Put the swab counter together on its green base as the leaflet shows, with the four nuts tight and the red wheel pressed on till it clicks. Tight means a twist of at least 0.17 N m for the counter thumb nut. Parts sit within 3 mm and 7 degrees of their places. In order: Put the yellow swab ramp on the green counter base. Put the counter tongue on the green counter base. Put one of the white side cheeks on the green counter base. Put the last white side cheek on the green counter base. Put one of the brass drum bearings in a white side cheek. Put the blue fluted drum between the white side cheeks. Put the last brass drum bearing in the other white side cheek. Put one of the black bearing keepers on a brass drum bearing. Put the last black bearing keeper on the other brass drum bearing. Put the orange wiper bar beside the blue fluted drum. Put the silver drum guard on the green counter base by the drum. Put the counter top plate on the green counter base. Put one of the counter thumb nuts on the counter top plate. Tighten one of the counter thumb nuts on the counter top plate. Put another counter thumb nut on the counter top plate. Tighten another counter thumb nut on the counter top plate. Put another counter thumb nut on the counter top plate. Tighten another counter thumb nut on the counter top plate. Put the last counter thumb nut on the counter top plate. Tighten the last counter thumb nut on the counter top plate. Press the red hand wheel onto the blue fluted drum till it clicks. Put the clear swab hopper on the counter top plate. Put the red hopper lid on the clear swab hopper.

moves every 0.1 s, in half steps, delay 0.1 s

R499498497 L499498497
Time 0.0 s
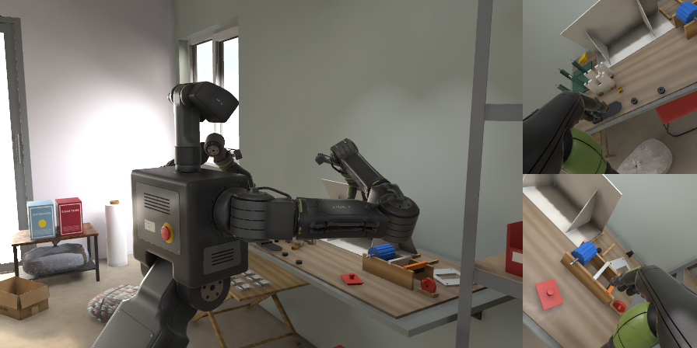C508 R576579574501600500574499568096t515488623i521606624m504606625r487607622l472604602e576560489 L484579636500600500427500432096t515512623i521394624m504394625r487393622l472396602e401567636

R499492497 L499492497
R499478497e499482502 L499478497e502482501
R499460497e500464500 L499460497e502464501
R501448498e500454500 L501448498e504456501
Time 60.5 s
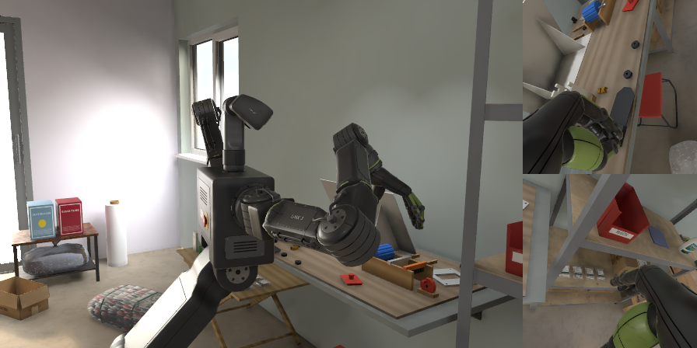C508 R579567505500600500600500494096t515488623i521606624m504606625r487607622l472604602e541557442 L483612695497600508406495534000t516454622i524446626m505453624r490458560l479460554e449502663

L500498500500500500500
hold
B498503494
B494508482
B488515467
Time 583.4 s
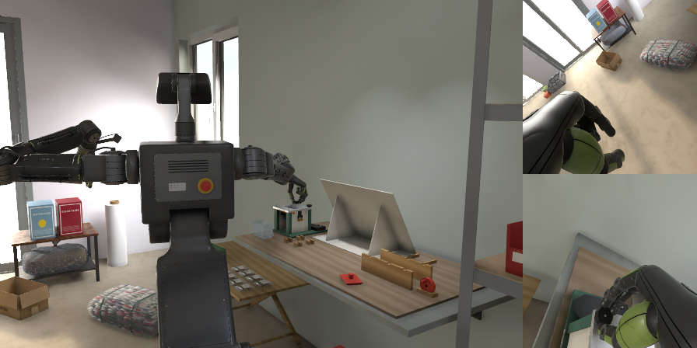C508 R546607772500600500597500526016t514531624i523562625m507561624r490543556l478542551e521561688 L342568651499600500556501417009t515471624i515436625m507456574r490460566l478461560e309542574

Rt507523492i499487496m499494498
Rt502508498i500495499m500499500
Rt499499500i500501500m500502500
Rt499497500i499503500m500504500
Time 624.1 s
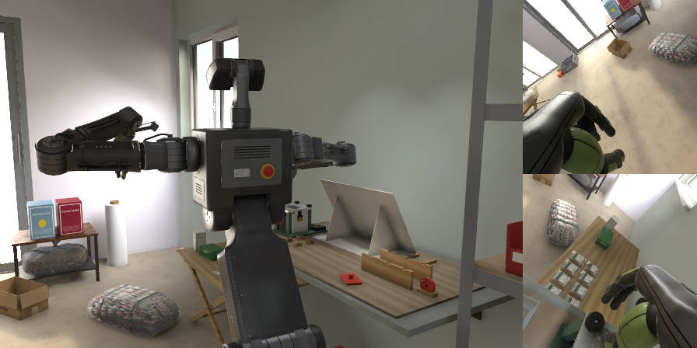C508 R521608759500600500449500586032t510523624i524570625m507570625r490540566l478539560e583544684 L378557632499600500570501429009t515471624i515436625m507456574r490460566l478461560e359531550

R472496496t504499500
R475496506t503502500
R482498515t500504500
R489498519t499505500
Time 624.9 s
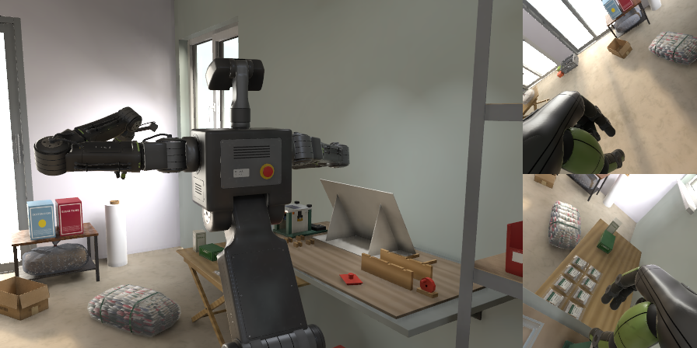C508 R513608763500600499449501586033t521522625i524570625m507570625r490540566l478539560e577546689 L377557632499600500570501429009t515471624i515436625m507456574r490460566l478461560e359531550

R536500500t493501499
R533500486t495497500
R523500477t496494501
R512498472t499492502
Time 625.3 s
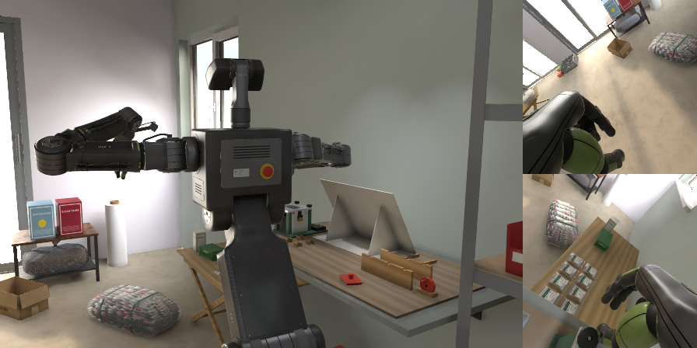C508 R519608764500600500449500586025t513531623i524570625m507570625r490540566l478539560e580545687 L377557632499600500570501429009t515471624i515436625m507456574r490460566l478461560e359531550

R503498469t501492502
R496498464t503494501
R494498468t504497501
R498498482t503500500e505490498
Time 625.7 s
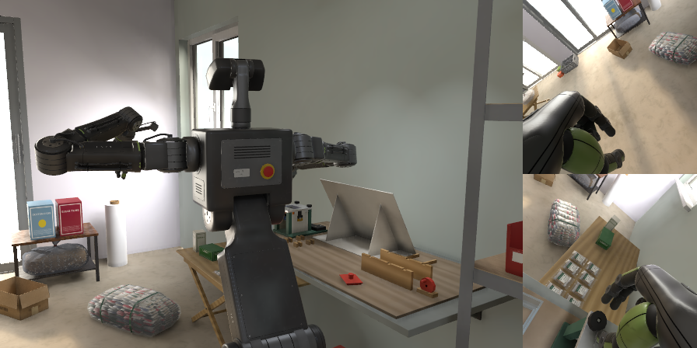C508 R521608758500600500449500586033t511522625i524570625m507570625r490540566l478539560e584544684 L378557632499600500570501429009t515471624i515436625m507456574r490460566l478461560e359531550

Rt502502500
hold
hold
R499498496
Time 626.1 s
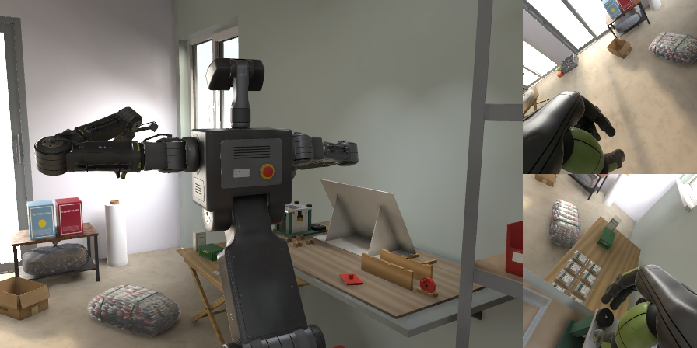C508 R520608756500600499449500586033t514523625i524570625m507570625r490540566l478539560e585543683 L377557632499600500570501429009t515471624i515436625m507456574r490460566l478461560e359531550

R500498494t501506500i500495500m500495500
hold
R501498496t500506500i500495500m500495500
Rt500505500i500494500m500495500
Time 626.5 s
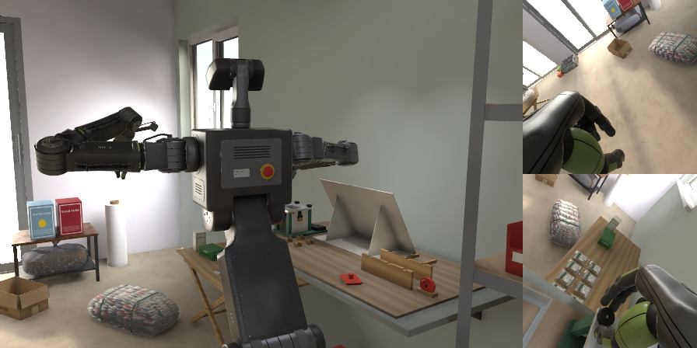C508 R520608755500600499449500586024t515528625i524566625m507566626r490540566l478539560e585543683 L377557632499600500570501429009t515471624i515436625m507456574r490460566l478461560e359531550

Rt500505500i500495500m500499500
Rt500505500i500494500
Rt500507498i499497499m499495498
Rt501517494i498492497m499489496r500500497l501500498
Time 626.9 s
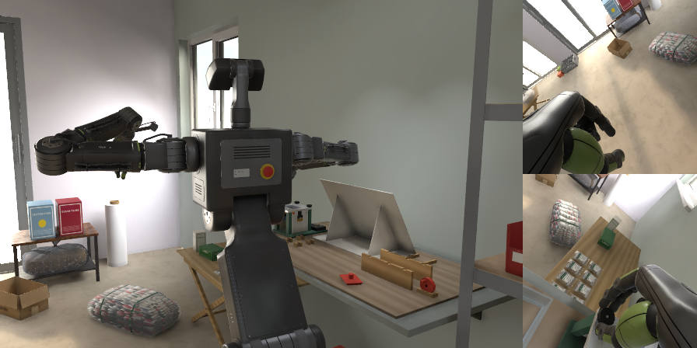C508 R520608755500600500449500586019t515531625i524562626m507566626r490540566l478539560e585543683 L377557632499600500570501429009t515471624i515436625m507456574r490460566l478461560e359531550

Rt502521492i498490496m499487495
Rr500500497l501500497
Rt502521493i498490497m500487495r500500497l501500497
Rr500500497
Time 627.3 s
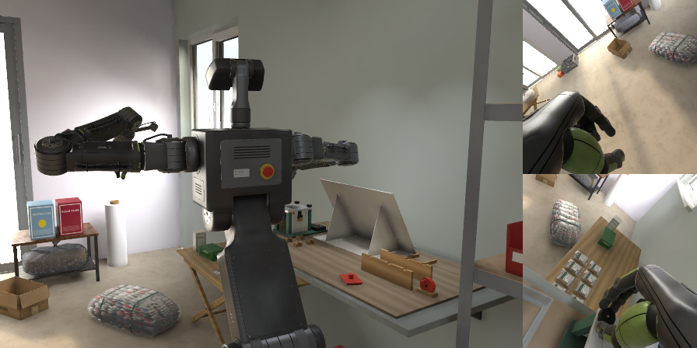C508 R520608755500600499449500586016t515532624i524561625m506565626r490540563l479539557e585543683 L377557632499600500570501429009t515471624i515436625m507456574r490460566l478461560e359531550

Rt502520493r500500497l500500498
Rt502522492i498489496m499486495r500500497l500500498
Rt502521492i499490496m499487495l500500498
R501498498502502501500r500501497l500501498
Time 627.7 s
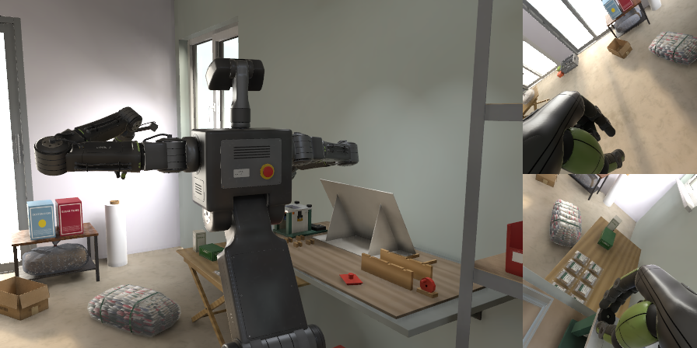C508 R520608755500600499449500586016t515532624i524561625m506565626r490540560l479539554e585543683 L377557632499600500570501429009t515471624i515436625m507456574r490460566l478461560e359531550

R503498499502510501500t502523491i498489496m500486494l500501498
R503498499500518500500t502521492i498492497m500487495
R502498501498524499500i498491497r499501499l500501499
R502498501500526500500t502523491i498490496m499486494l500501499
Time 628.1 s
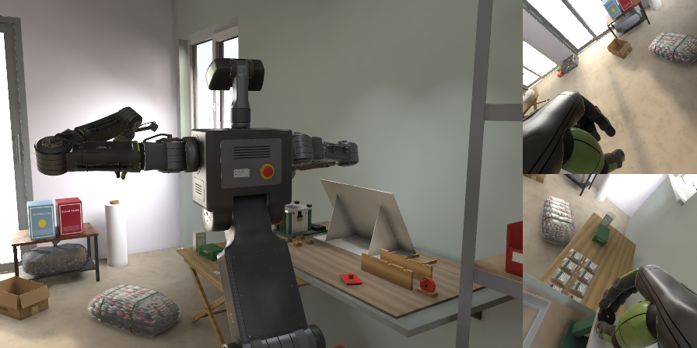C508 R520608755500600500457500590016t515532624i524561625m507565626r491541557l479540552e585543683 L377557632499600500570501429009t515471624i515436625m507456574r490460566l478461560e359531550

R503498499500524500500t503527490i498488496m499484494
R503498499500524500500t503529488i497487496m499483493r500501499l500501499
R503498499500526500500t504529488
R503498499500526500500r500502499
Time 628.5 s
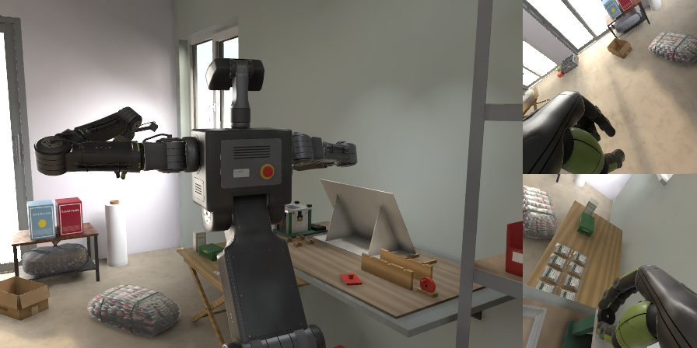C508 R520608755500600500474500597015t514532624i525560625m507565626r490542556l478542551e584544684 L377557632499600500570501429009t515471624i515436625m507456574r490460566l478461560e359531550

R504498499498524499500t505529488
R504498499498522499500
R504498499500514500500
R505498498500506500500
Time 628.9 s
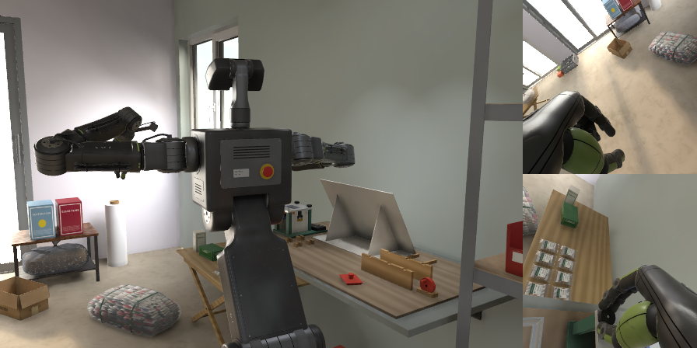C508 R520608756500600500491500600015t514532624i524560625m507565626r490543556l478542551e582545685 L377557632499600500570501429009t515471624i515436625m507456574r490460566l478461560e359531550

hold
hold
R504498499500510500500
R506500500500518500500
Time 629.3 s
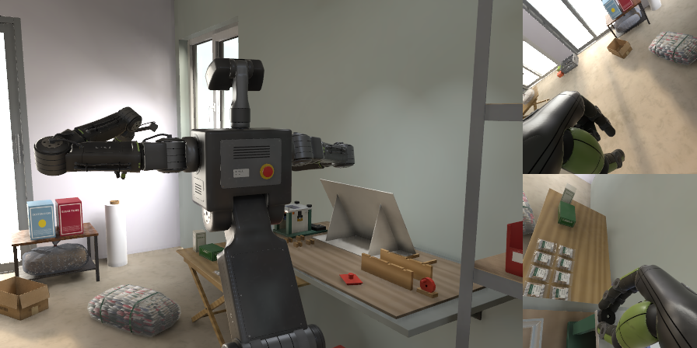C508 R520608756500600500493500600015t513532624i524560625m507565626r490543556l478542551e582545685 L377557632499600500570501429009t515471624i515436625m507456574r490460566l478461560e359531550

R507500498498522499500t507529488i497487495m498483492
R507500498498522499500
R507500498498524499500
R507500498500522500500
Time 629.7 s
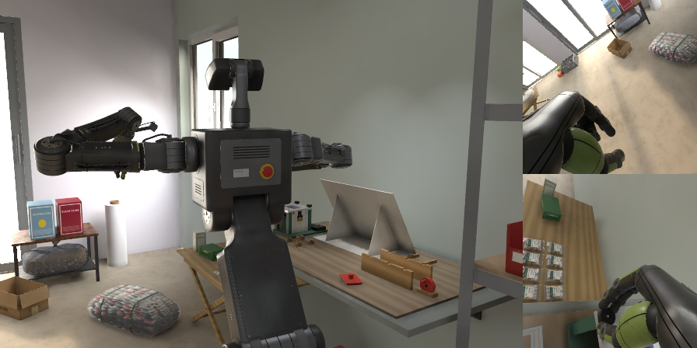C508 R520608756499600500508500600015t514532624i524560625m506564625r490543556l478542551e580546687 L377557632499600500570501429009t515471624i515436625m507456574r490460566l478461560e359531550

R507500498501514498500
hold
R507500498498502499500
hold
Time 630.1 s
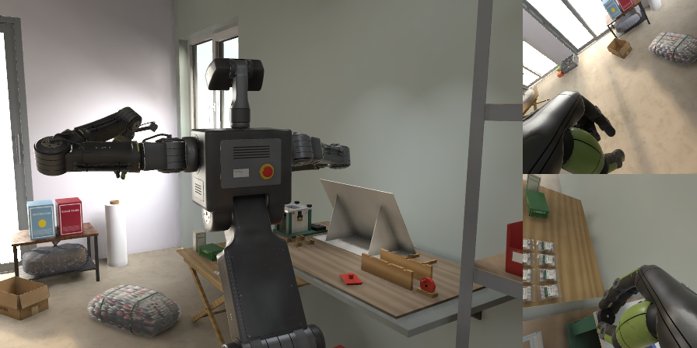C508 R520608756500600501516499599015t513532624i524561626m505564625r490543556l478542551e579547688 L377557632499600500570501429009t515471624i515436625m507456574r490460566l478461560e359531550

hold
Rt508529487i497486494m500484493
R507500498498510499500
R507500498498518499500
R507500498498522499500
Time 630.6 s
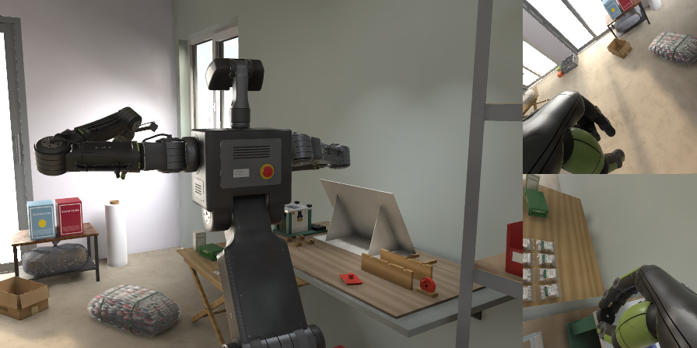C508 R520608756499600500519500598015t514532624i525561625m506564625r490543556l478542551e578547688 L377557632499600500570501429009t515471624i515436625m507456574r490460566l478461560e359531550

R507500498500524500500
R507500498501524498500e483498511
R508500496499522497500
R510500497498514499500
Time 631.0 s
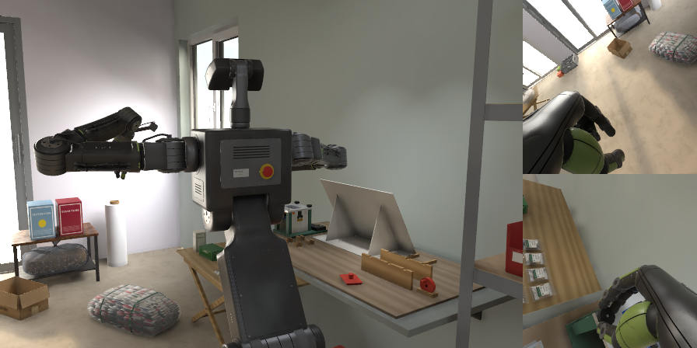C508 R520608756499600501534500594015t514532624i525561625m506564625r490543556l478542551e575547690 L377557632499600500570501429009t515471624i515436625m507456574r490460566l478461560e359531550

hold
hold
R507500498498508499500t509529488i496485494
R507500498498516499500
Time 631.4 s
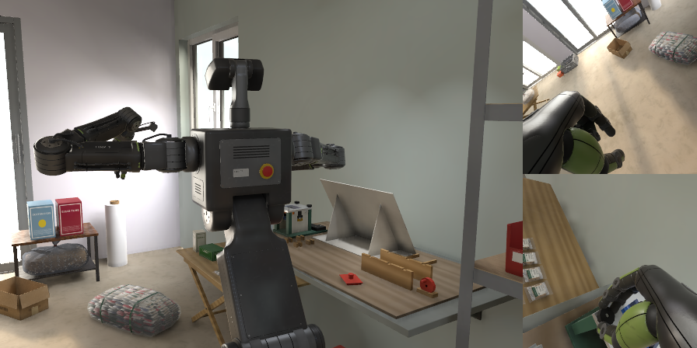C508 R520608756499600501539500592015t513532624i525561625m506564625r490543556l478542551e574547690 L377557632499600500570501429009t515471624i515436625m507456574r490460566l478461560e359531550

R507500498498518499500
R507500498498516499500
R507500498498512499500
hold
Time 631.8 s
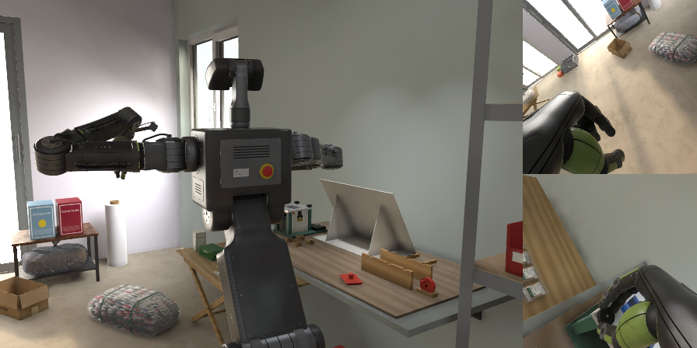C508 R520608756499600500548500587015t513532624i525561625m506564625r490543556l478542551e572548692 L377557632499600500570501429009t515471624i515436625m507456574r490460566l478461560e359531550

hold
R503498499500500500500t511530487
hold
hold
hold
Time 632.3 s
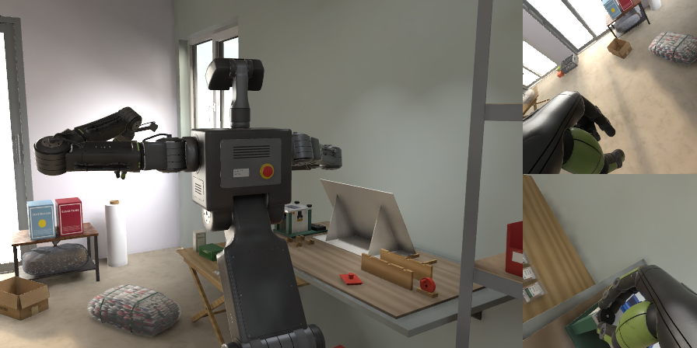C508 R520608756499600501550500587015t516532624i524560625m506564625r490543556l478542551e571548692 L377557632499600500570501429009t515471624i515436625m507456574r490460566l478461560e359531550

Rt501527488
Rt492519492i498489496m500486494
Ri498490496m500488495
Rt492508497i498490497
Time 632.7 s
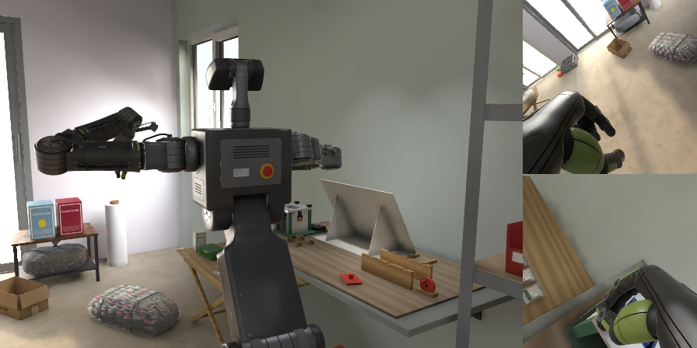C508 R520608757499600501551500586000t527551617i523557624m506559624r490543556l478542551e571548692 L377557633499600500570501429009t515471624i515436625m507456574r490460566l478461560e359531550

Rt494505497i498491497
Rt493494501i500498499m500496497r500498502l501499502
Rt490477505i501510501m500507499r500499504l501498505
Rt489468507i501516502m500513501r500498509l501497506
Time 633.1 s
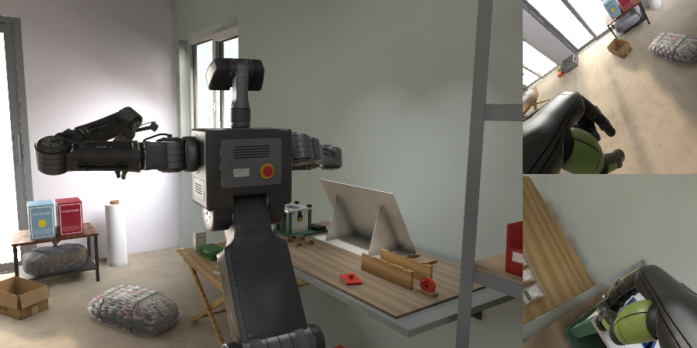C508 R521607757499600501551500586000t527551616i522558624m506560624r490542557l478541552e571548692 L377557632499600500570501429009t515471624i515436625m507456574r490460566l478461560e359531550

Rt488466507i501515502m500514501l500498507
Rt486467506m500508501r500499505
Rt489472503i500502499m500502500l500500502
Rt497494501r500499501l500500501
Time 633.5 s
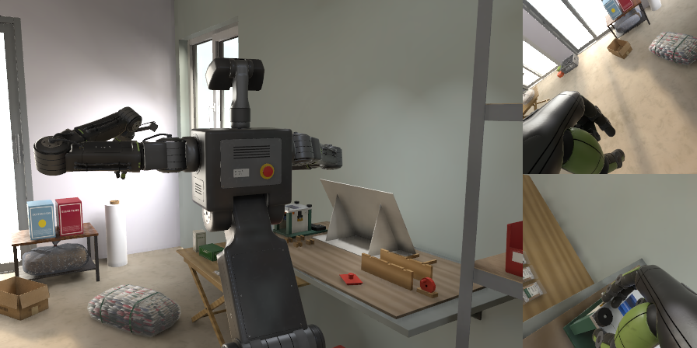C508 R521607756499600500551500586041t514518623i523574626m506573625r490541565l478539559e571548692 L377557632499600500570501429009t515471624i515436625m507456574r490460566l478461560e359531550

R500494500t502505500
R503478497t504509500i500499500r500500501
R506464496t503507500
R504462495t501504501i501499500
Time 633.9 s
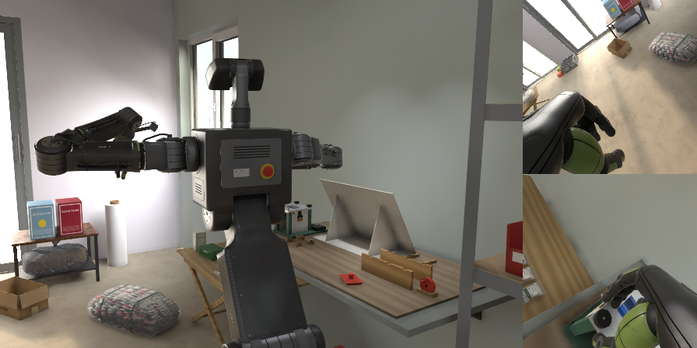C508 R521605756499600500550500586040t514518624i523573626m506572625r490540566l478539560e572547692 L377557632499600500570501429009t515471624i515436625m507456574r490460566l478461560e359531550

R501470498
R500484500
hold
R501498498
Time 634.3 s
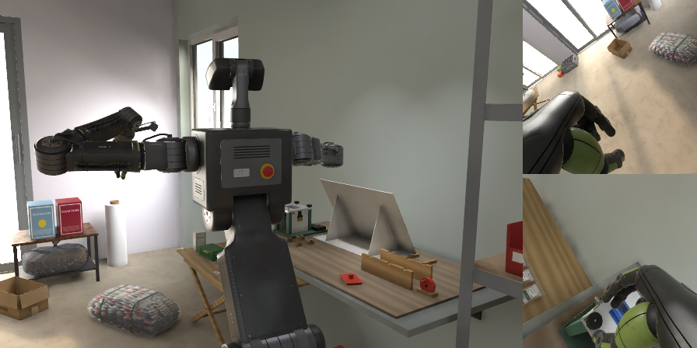C508 R521600756499600500550500586036t515521625i524572625m506572625r490540566l478539560e572546692 L377557632499600500570501429009t515471624i515436625m507456574r490460566l478461560e359531550

hold
hold
hold
B499503495
B495508482
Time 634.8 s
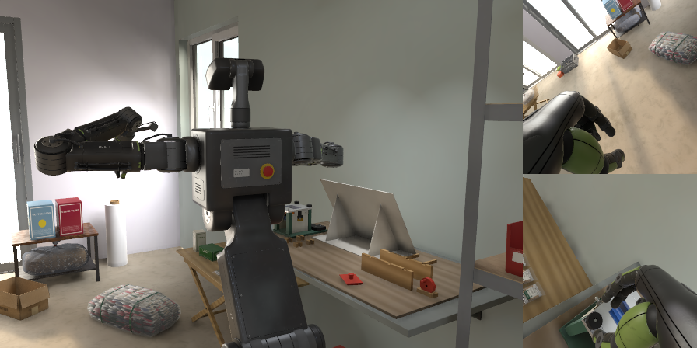C508 R521600756499600500550500586036t515521625i524572625m506572625r490540566l478539560e572546692 L377557632499600500570501429009t515471624i515436625m507456574r490460566l478461560e359531550

B491516466
B488524452
B486530441
R496494494501500498500 B484533433
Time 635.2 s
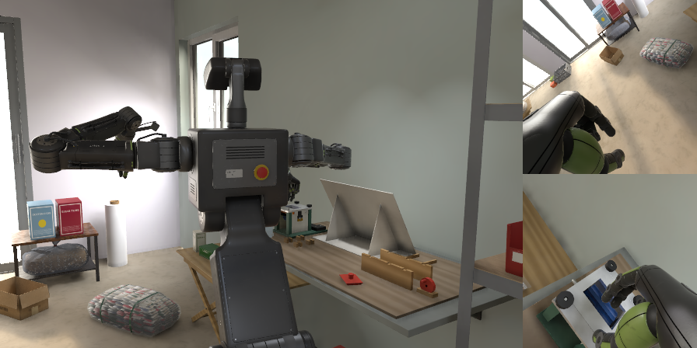C508 R534601744499600500560501580036t515521625i524572625m506572625r490540566l478539560e577546678 L378557638499600500562501421009t515471624i515436625m507456574r490460566l478461560e351531556

B483536429
B483536429
B484533432
B486529440
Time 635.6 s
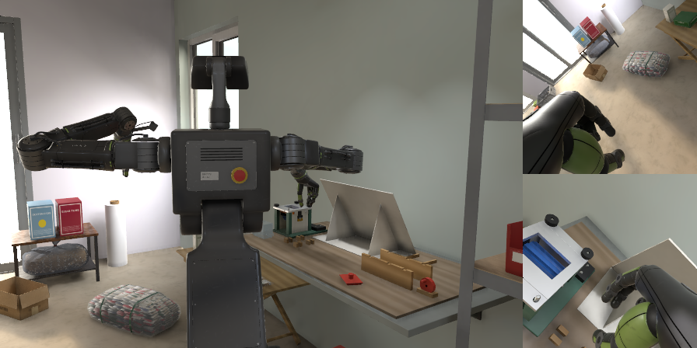C508 R553600719500600500575500566036t515521625i524572625m506572625r490540566l478539560e581546646 L378557647499600501544501410009t515471624i515436625m507456574r490460566l478461560e336531573

B489524452
R502500501 B491517465
B495509480
hold
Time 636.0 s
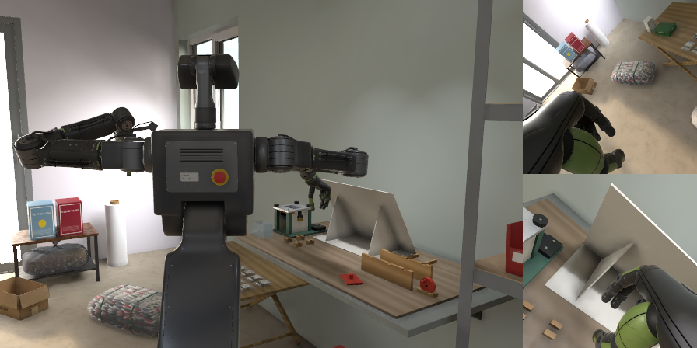C508 R562600701500600500583500556036t515521625i524572625m506572625r490540566l478539560e581546623 L379557653500600500532501405009t515471624i515436625m507456574r490460566l478461560e327531587

hold
hold
hold
hold
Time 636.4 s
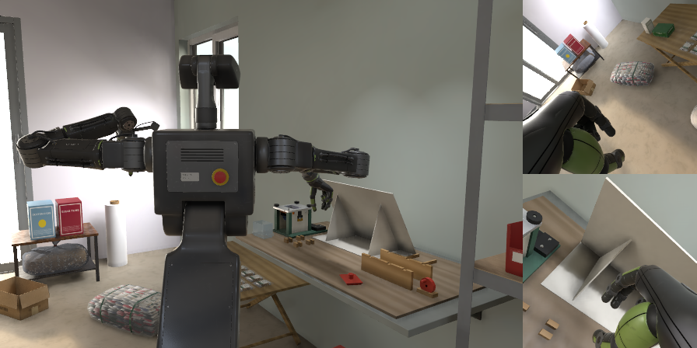C508 R563601701500600500583500555036t515521625i524572625m506572625r490540566l478539560e581546621 L380557654499600500532501405009t515471624i515436625m507456574r490460566l478461560e327531588

hold
hold
hold
hold
